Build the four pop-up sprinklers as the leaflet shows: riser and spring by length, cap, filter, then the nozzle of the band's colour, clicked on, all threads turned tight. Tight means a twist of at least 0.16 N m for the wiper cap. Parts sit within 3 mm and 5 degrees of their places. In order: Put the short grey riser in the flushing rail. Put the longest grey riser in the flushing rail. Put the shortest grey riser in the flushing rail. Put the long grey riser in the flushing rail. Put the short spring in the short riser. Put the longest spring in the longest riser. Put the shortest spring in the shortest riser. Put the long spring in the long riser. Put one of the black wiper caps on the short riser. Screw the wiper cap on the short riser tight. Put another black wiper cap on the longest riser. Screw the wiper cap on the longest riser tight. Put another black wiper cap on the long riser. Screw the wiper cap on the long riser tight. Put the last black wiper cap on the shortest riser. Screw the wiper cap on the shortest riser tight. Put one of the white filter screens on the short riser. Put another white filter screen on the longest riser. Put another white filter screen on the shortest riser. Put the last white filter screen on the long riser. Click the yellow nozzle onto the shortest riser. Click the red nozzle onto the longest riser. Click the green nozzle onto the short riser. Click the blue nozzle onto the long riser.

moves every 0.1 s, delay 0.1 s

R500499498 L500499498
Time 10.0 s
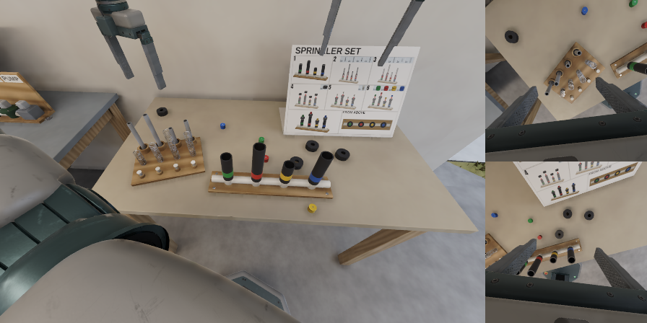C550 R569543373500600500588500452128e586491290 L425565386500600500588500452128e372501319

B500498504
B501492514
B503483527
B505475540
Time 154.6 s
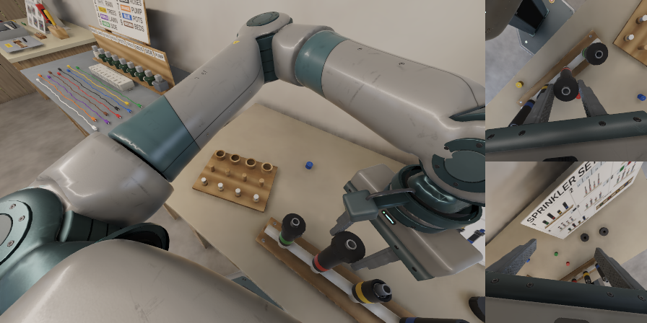C550 R641537309500600500509500400128e636483224 L549590272500600500470500595051e511529347

hold
hold
hold
L499499500500500500515
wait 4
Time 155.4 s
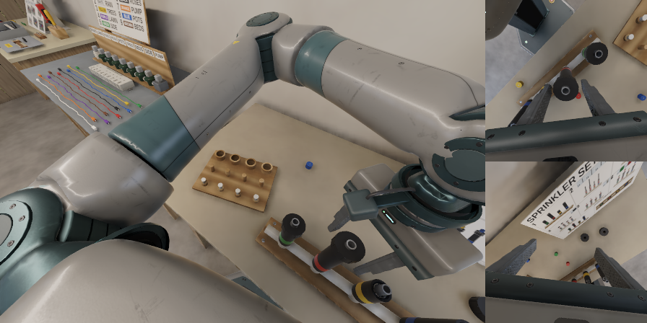C550 R641537309500600500509500400128e636483224 L549590272500600499470500595066e511529347

L498500499501486500500
L498500500501465500500
L498500500501446500500
L499500500500436499500
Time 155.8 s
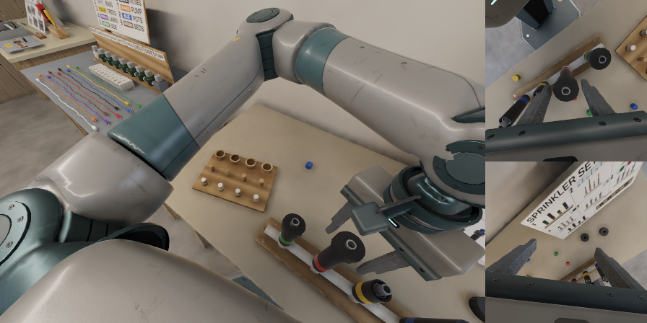C550 R641537309500600500509500400128e636483224 L549590272500600500441500581066e511526347

L499500500500433499500
L499499500500432499500
L498499500500432500500e493476497
L498499500500432500500
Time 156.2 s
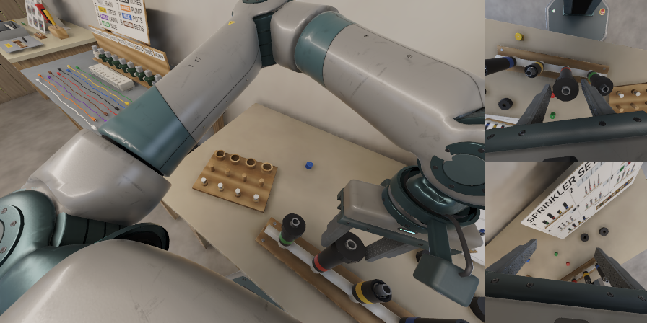C550 R641537309500600500509500400128e636483224 L549590272500600500403500524066e509520346

L499499500500432500500
L499499499500432500500
L499499499500432500500e493474493
L499499499500432500500
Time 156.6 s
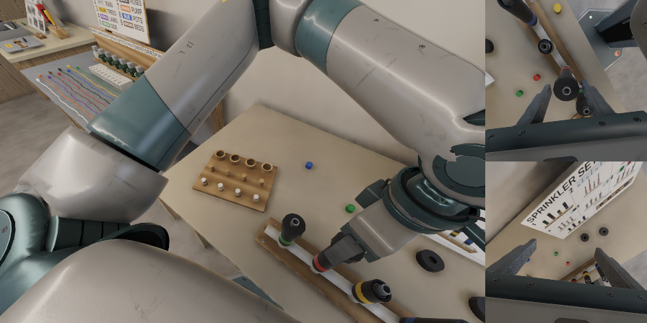C550 R641537309500600500509500400128e636483224 L549590273500600500416500446066e507512345

L498499500500431500500
L498499500500431499500
L498499500500432499500
L498499499500432499500e493472487
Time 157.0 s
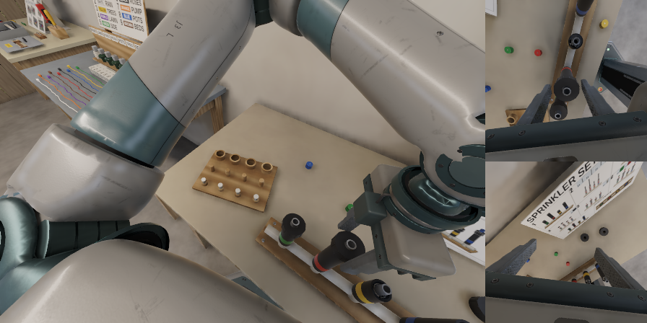C550 R641537309500600500509500400128e636483224 L549590273500600501482500402066e505502341

L499499499500432500500
L499499499500432500500
L499499500500432500500e493470482
L498499500500432499500
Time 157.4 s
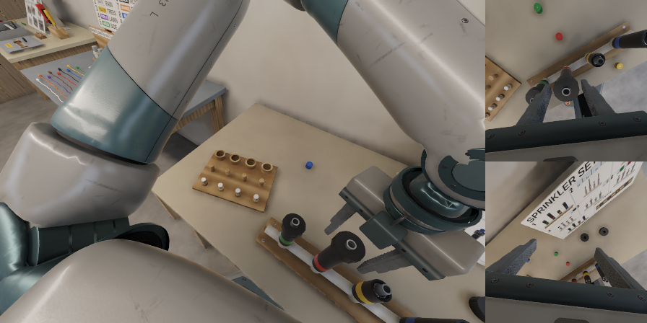C550 R641537309500600500509500400128e636483224 L549590272500600501559501419066e503492336

L499498500500432499500
L498498499500432499500e493469475
L499499499499431500500
L499499500500431500500e495468468
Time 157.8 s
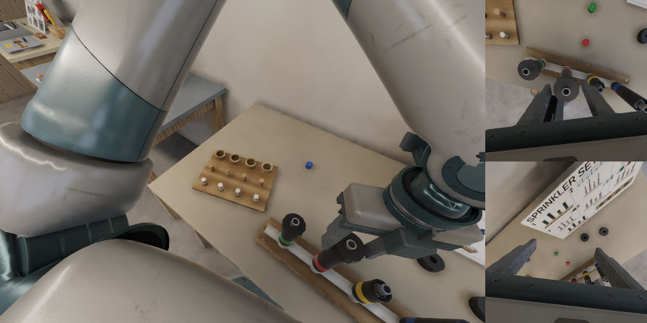C550 R641537309500600500509500400128e636483224 L549590273500600501599500487066e501481328

L499499500500444500500
L499499500500466499500
hold
hold
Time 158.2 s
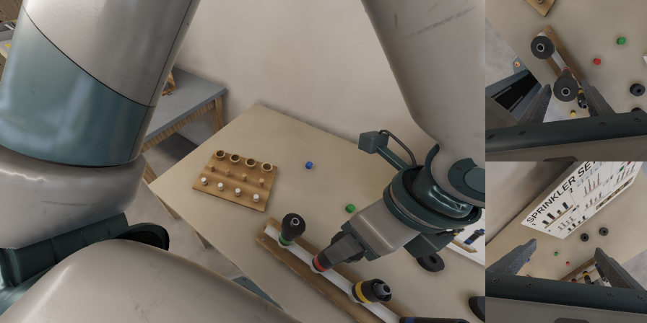C550 R641537309500600500509500400128e636483225 L549590273500600500589500545066e499471318

hold
L499499500500500500500
L499499499500500500478
hold
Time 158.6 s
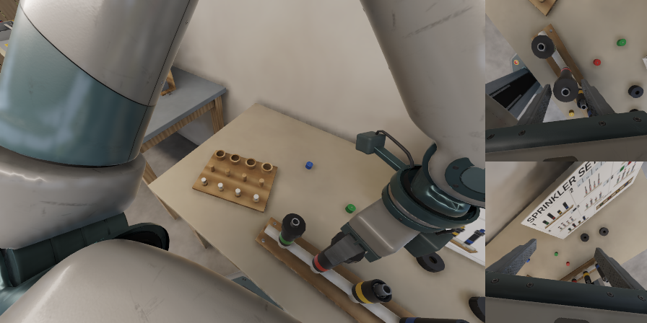C550 R641537309500600500509500400128e636483224 L549590273500600500588500547066e499471318

hold
hold
L499499499500512500500
L499499499500534500492
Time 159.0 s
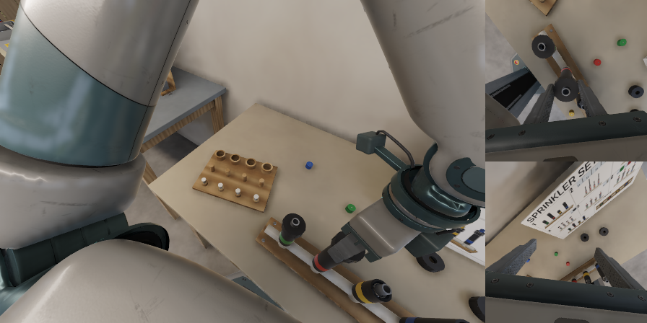C550 R642537309500600500509500400128e637483224 L549590273500600500589500546051e499471318

L499500499500554500500
L499500499500565500500e506533533
L498500499500568500500
L498500499500568500500
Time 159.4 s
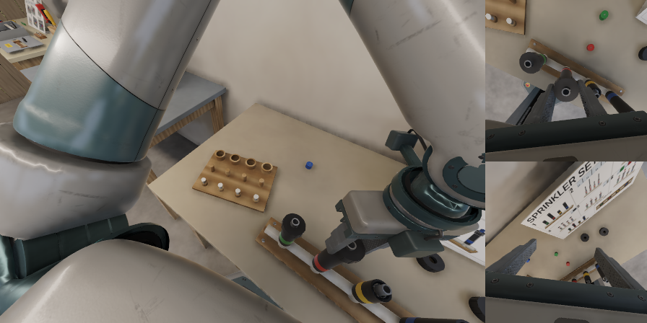C550 R641537309500600500509500400128e636483224 L549590272500600500599500487051e500478325

L498500499500568500500
L498500499500568500500e506535525
L498500499500569501500
L498500499500569501500
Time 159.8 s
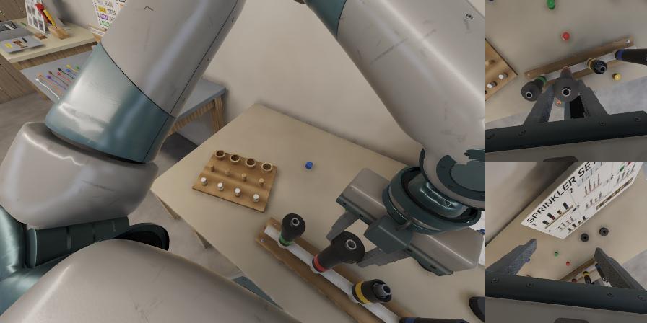C550 R641537309500600500509500400128e636483224 L549590272501600500559500419051e502490334

L498500500500568501500e506532518
L497500500500568501500
L497500500500568500500
L497500500500568500500
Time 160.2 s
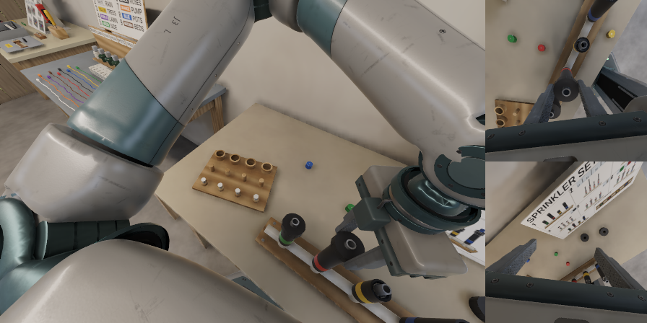C550 R641537309500600500509500400128e636483224 L549590272500600500482500402051e504500340

L497500500500568500500e505528511
L498500501500569500500
L498500501500569500500
L498500501501568500500
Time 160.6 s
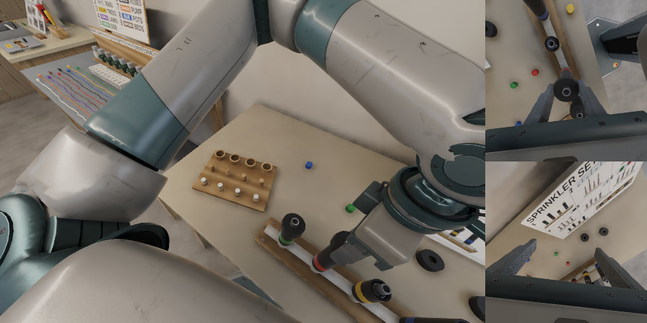C550 R641537309500600500509500400128e636483225 L549590272500600500411500455051e507512345

L498500501501568500500
L498500501501568500500
L498500501500568500500
L498500501500568500500e504522504
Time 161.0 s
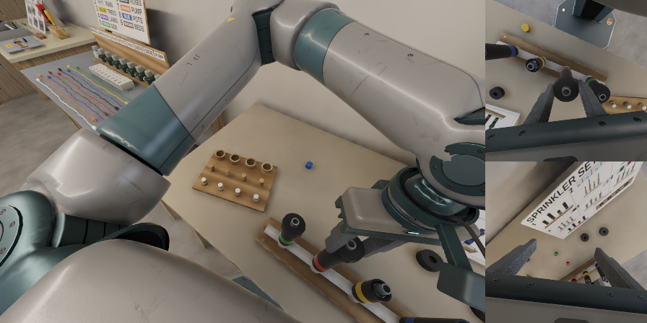C550 R641537309500600500509500400128e636483225 L549590272500600500403500524051e509519347

L499500501501569500500
L499500501501569500500
L499499501500556500500
L499499501500534500500
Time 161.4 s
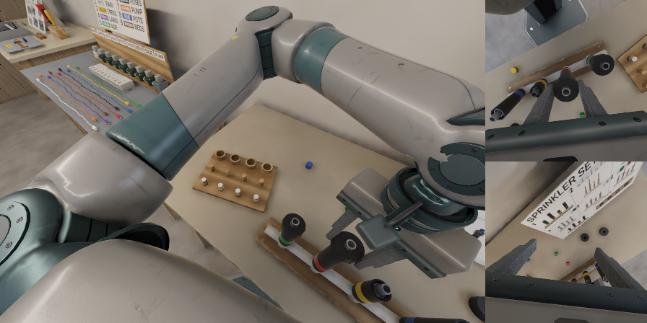C550 R641537309500600500509500400128e637483224 L549591272500600500451500587051e511527347

hold
L499499501501504500500
hold
hold
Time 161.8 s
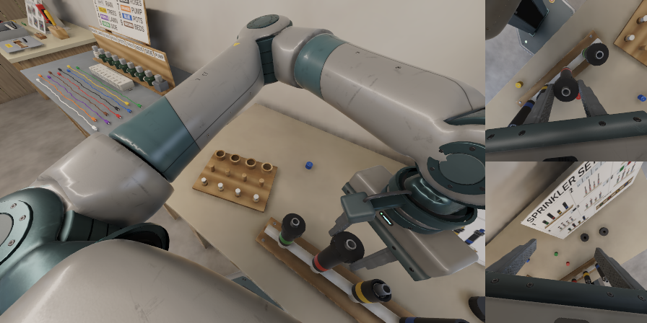C550 R641537309500600500509500400128e636483224 L549591272500600500469500595051e511530348

L499499500500500500500
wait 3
L499499500500499500515
hold
hold
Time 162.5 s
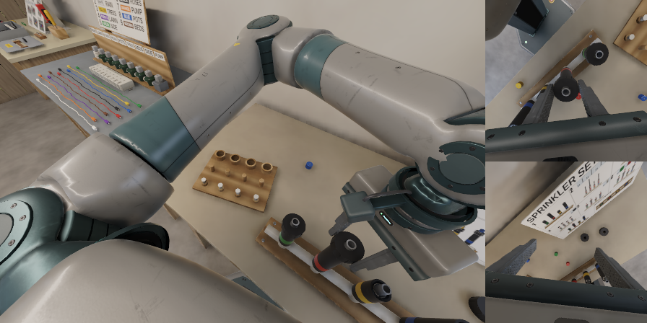C550 R641537309500600500509500400128e636483224 L549591272500600500470500595066e511530348

hold
L498500499501491500500
L499500499501471500500
L499499500501450500500
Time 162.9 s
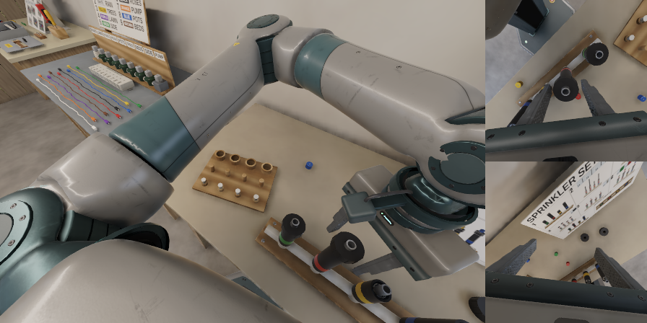C550 R641537309500600500509500400128e636483224 L549591272500600500467500595066e511530347

L499499500500437499500
L499499500500433499500
L498499500500432500500
L498499500500432500500
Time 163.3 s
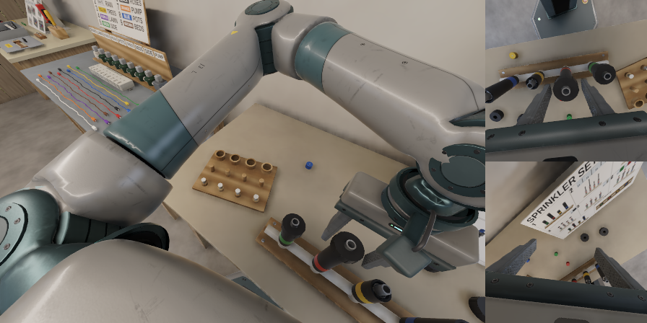C550 R641537309500600500509500400128e636483224 L549591272500600500417500555066e510524347

L499499499500431500500e494476496
L499499499500431500500
L499499499500432500500
L498499500500432500500
